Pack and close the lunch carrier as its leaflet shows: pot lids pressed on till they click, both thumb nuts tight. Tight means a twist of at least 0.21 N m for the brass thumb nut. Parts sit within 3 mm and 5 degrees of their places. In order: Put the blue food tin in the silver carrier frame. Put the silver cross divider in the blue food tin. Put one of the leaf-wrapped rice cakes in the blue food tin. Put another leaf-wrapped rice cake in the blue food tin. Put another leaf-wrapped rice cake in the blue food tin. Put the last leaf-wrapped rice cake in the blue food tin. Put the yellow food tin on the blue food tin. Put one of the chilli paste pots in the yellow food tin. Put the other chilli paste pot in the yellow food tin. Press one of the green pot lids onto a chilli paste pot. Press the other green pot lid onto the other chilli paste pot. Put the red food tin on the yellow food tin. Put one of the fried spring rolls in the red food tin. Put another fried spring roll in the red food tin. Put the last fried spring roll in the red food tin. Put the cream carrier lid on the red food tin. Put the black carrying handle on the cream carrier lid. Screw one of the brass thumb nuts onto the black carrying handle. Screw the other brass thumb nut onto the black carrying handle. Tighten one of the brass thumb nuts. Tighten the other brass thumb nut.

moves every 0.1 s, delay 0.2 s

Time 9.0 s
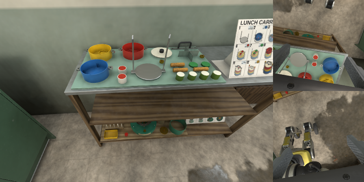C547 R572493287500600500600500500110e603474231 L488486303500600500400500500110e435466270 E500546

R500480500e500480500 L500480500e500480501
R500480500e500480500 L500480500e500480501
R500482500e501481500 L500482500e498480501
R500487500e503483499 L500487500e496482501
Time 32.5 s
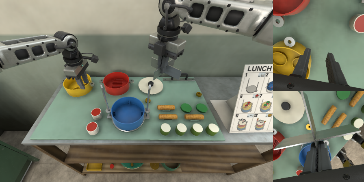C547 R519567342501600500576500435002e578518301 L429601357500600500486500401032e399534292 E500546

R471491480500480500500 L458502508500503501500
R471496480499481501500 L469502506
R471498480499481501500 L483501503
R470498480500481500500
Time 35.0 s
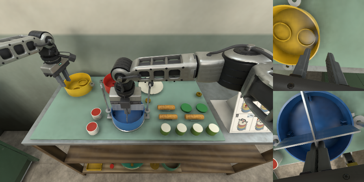C547 R488610321501600501600499500002e557540305 L409602361500600500482500402032e397535291 E500546

R500505500
hold
hold
hold
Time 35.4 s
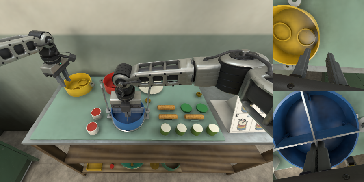C547 R488613321501600501600499500002e556542304 L409602361500600500482500402032e397535291 E500546

R500502500
R500505500
R500508500
R500511500
R500511500
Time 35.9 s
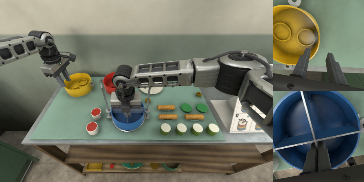C547 R488615321501600501600499500002e556543304 L409602361500600500482500402032e397535291 E500546

R500508500
R499504500
hold
R500500500
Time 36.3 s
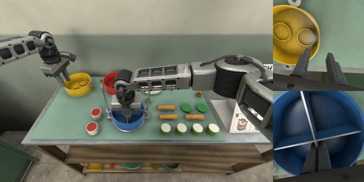C547 R488618321500600501600500500002e556545304 L409602361500600500482500402032e397535291 E500546

hold
R500500500500500500540
R500500500500500500540
R500500500500500500540
R500500500500500500522
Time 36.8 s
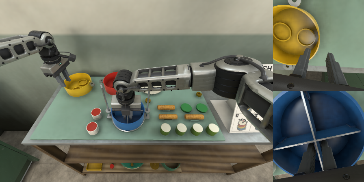C547 R488618321500600501600500500042e556545304 L409602361500600500482500402032e397535291 E500546

hold
hold
R500498500
R500488500
R500474500
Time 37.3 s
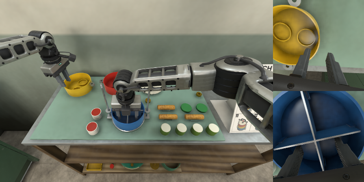C547 R488618321500600501600500500064e556545304 L409602361500600500482500402032e397535291 E500546

R501461499
R504456496500502500500
R514464486500506500500
R525478477500510500500
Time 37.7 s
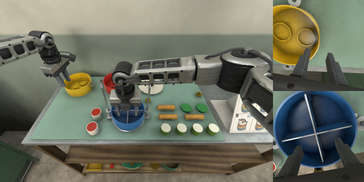C547 R489603321500600501600500499064e558537305 L409602361500600500482500402032e398535291 E500546

R535493473499513500500
R541503473499516500500
R545508480499517500500e544500487
R548509490499517499500e544499484
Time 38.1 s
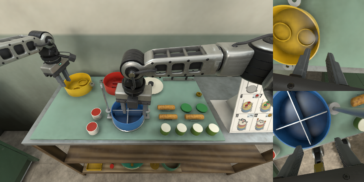C547 R500598311500600501599500483064e574534303 L409602361500600500482500402032e397535291 E500546

R550508501499517499500
R548507508499516500500
R540507511499512500500
R528505510500508500500
